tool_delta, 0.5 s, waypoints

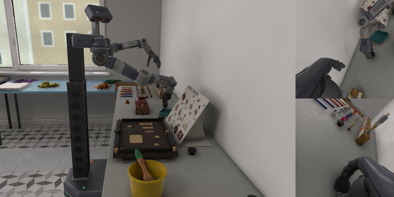R 157 527 1784, -1 100 1, -13 -1 99, 36, tips 14 20 124, 24 71 125, 6 72 125, -10 43 56, -22 42 51. L 53 247 2023, 0 100 0, -82 0 57, 96, tips 15 12 123, 24 -106 124, 6 -107 125, -10 -41 66, -22 -39 60. Base. Camera 555, 1 26 96, 100 -2 0

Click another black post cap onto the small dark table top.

R581503399500500500485t503529492i498486497m500485495r500500500l500500500 L500500500t500500500i500500500r500500500l501500499 B500500500
